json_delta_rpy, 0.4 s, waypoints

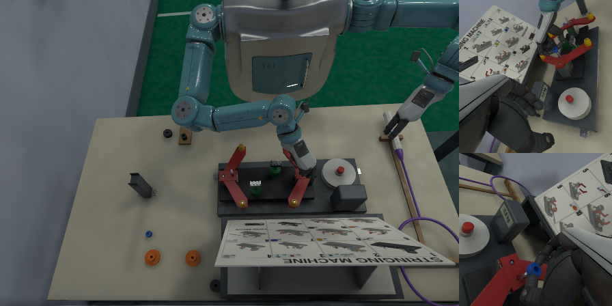R 510 34 175, 0 0 -100, 87 50 0, 8, tips 17 31 106, 18 63 107, 6 45 63. L 427 300 264, 0 0 -100, -73 69 0, 40, tips 15 -19 124, 24 -74 125, 6 -74 125. Base. Camera 868 -117 972, -47 -8 -88, 0 100 -9

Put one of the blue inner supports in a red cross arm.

{"right": {"position": {"x": 0.0, "y": 0.0, "z": -5.0}, "grip": 0.00, "thumb": {"thumb_x": 0.4, "thumb_y": 4.7, "thumb_z": -1.7}, "index": {"index_x": 0.2, "index_y": -4.8, "index_z": -1.9}, "middle": {"middle_x": 0.0, "middle_y": 0.1, "middle_z": 0.0}}, "left": {"thumb": {"thumb_x": 0.1, "thumb_y": 0.2, "thumb_z": 0.0}, "index": {"index_x": 0.0, "index_y": -0.3, "index_z": -0.2}, "middle": {"middle_x": 0.0, "middle_y": 0.2, "middle_z": 0.2}}, "base": {"forward": 0.0, "left": -0.1, "turn_left": 0.0}}
